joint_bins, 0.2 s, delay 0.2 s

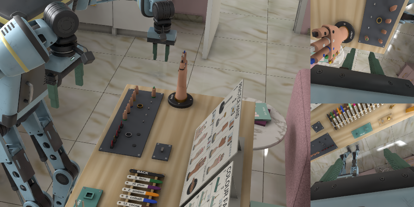R joints 125 59 -78 106 -70 115 -128, 401 -321 430, 0 0 -100, 0 -100 0, 110. L joints 85 73 -71 117 85 -94 -35, 392 371 196, -1 0 -100, -98 -19 1, 36. Torso joints 487. Base. Camera 1004 -1190 1100, -31 77 -56, 92 39 3

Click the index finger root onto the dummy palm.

128 128 128 128 128 128 128 255 116 126 117 126 114 145 130 84 128 128 128 128
